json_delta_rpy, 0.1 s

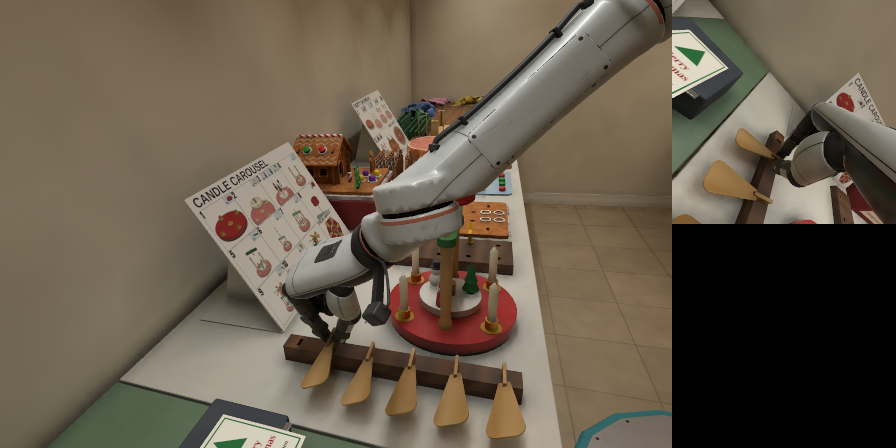R 809 -10 70, -4 -26 -97, 91 -40 7, 0, tips 21 54 176, 24 75 179, 9 62 95, -14 57 84, -30 57 76. Base. Camera 767 499 485, 3 -91 -41, -100 1 -10

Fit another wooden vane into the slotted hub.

{"arm": {"position": {"x": -0.5, "y": -0.2, "z": 13.4}, "thumb": {"thumb_x": 0.0, "thumb_y": -1.6, "thumb_z": 0.5}, "index": {"index_x": 0.0, "index_y": 1.0, "index_z": 0.5}, "middle": {"middle_x": 0.0, "middle_y": 0.6, "middle_z": -1.4}, "little": {"little_x": -0.4, "little_y": 0.5, "little_z": -0.9}}}
